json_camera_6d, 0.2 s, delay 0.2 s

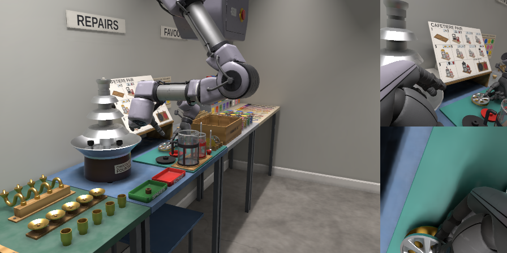R -100 89 1678, -62 53 -58, 21 82 53, 0, tips 15 39 124, 21 52 125, 5 51 125, -12 43 56, -28 40 51. L -142 2 1173, 37 52 77, 68 41 -60, 96, tips 15 11 123, 26 -103 125, 5 -104 125, -16 -104 122, -40 -101 104. Base. Camera 513, 1 -97 -23
{"right": {"position": [-0.100, 0.089, 1.678], "rotation": [-0.760, -0.207, 0.615, 0.206, 0.822, 0.532], "gripper": 0.000, "thumb": [0.015, 0.039, 0.124], "index": [0.021, 0.052, 0.125], "middle": [0.005, 0.051, 0.125], "ring": [-0.012, 0.043, 0.056], "little": [-0.028, 0.040, 0.051]}, "left": {"position": [-0.142, 0.002, 1.173], "rotation": [0.630, -0.748, 0.207, 0.684, 0.409, -0.604], "gripper": 0.096, "thumb": [0.015, 0.011, 0.123], "index": [0.026, -0.103, 0.125], "middle": [0.005, -0.104, 0.125], "ring": [-0.016, -0.104, 0.122], "little": [-0.040, -0.101, 0.104]}, "base": [0.000, 0.000, 0.000]}

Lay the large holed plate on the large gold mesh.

{"right": {"position": [-0.101, 0.090, 1.679], "rotation": [-0.760, -0.208, 0.615, 0.206, 0.821, 0.532], "gripper": 0.000, "thumb": [0.017, 0.050, 0.121], "index": [0.020, 0.045, 0.123], "middle": [0.005, 0.047, 0.123], "ring": [-0.012, 0.043, 0.056], "little": [-0.028, 0.040, 0.051]}, "left": {"position": [-0.142, 0.002, 1.173], "rotation": [0.630, -0.748, 0.207, 0.684, 0.409, -0.604], "gripper": 0.096, "thumb": [0.015, 0.011, 0.124], "index": [0.026, -0.104, 0.125], "middle": [0.005, -0.104, 0.125], "ring": [-0.016, -0.104, 0.122], "little": [-0.039, -0.102, 0.104]}, "base": [0.000, 0.000, 0.000]}
